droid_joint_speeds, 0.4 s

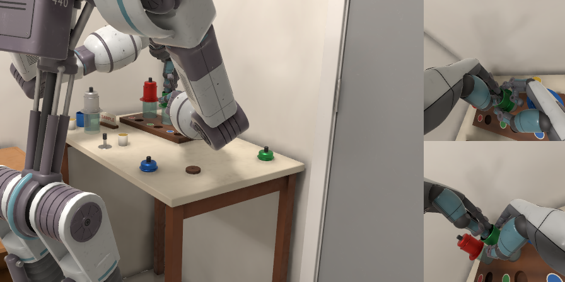R joints 53 -2 -59 60 -35 -19 152, 825 322 115, 33 91 -25, 94 -35 0, 30, tips 22 22 153, 22 90 154, 9 54 91. L joints 50 31 -26 87 21 -79 35, 824 329 156, -2 2 -100, -96 -27 1, 2, tips 22 -45 153, 33 -68 155, 9 -67 154. Torso joints 542. Base. Camera -803 -813 581, 82 48 -30, 51 -86 4

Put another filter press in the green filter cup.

[-0.01, -0.02, 0.02, -0.03, -0.03, 0.02, 0.01, 0.88, 0.000, 0.011, 0.000, 0.002, -0.013, -0.001, 0.000, 0.001, -0.008, 0.17, 0.18, -0.07, -0.37, 1.34, 0.34, -1.94, 1.00, 0.000, 0.000, 0.000, 0.000, 0.000, 0.000, 0.000, 0.000, 0.000, 0.000, 0.000, 0.000, 0.000]
